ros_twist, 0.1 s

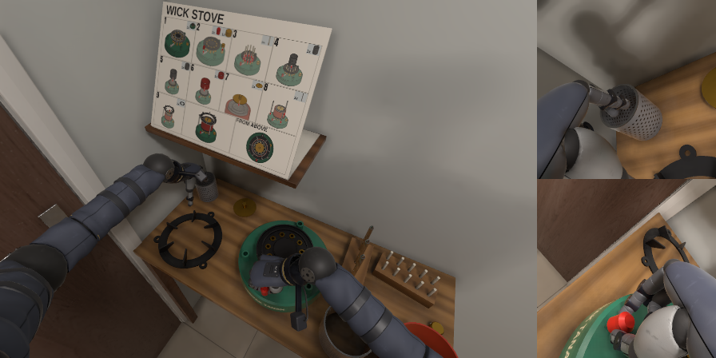R 379 68 92, 9 2 -100, 5 100 3, 4, tips 15 33 124, 16 60 124, 7 45 62, -10 43 55, -22 42 50. L 642 347 133, 0 0 -100, -100 4 0, 94, tips 15 8 124, 24 -102 126, 6 -102 126, -10 -40 66, -22 -39 60. Base. Camera 127 14 771, 68 12 -72, 18 -98 0

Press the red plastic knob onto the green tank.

right_twist: {linear: {x: -0.001, y: 0.000, z: -0.016}, angular: {x: 0.00, y: 0.00, z: 0.00}}
right_gripper: {position: 0.000}
right_thumb: {thumb_x: 0.000, thumb_y: 0.000, thumb_z: 0.000}
right_index: {index_x: 0.000, index_y: 0.000, index_z: 0.000}
right_middle: {middle_x: 0.000, middle_y: 0.000, middle_z: 0.000}
right_ring: {ring_x: 0.000, ring_y: 0.000, ring_z: 0.000}
right_little: {little_x: 0.000, little_y: 0.000, little_z: 0.000}
left_twist: {linear: {x: 0.000, y: 0.000, z: 0.000}, angular: {x: 0.00, y: 0.00, z: 0.00}}
left_gripper: {position: 0.094}
left_thumb: {thumb_x: 0.000, thumb_y: 0.000, thumb_z: 0.000}
left_index: {index_x: 0.000, index_y: 0.000, index_z: 0.000}
left_middle: {middle_x: 0.000, middle_y: 0.000, middle_z: 0.000}
left_ring: {ring_x: 0.000, ring_y: 0.000, ring_z: 0.000}
left_little: {little_x: 0.000, little_y: 0.000, little_z: 0.000}
cmd_vel: {linear: {x: 0.000, y: 0.000}, angular: {z: 0.00}}
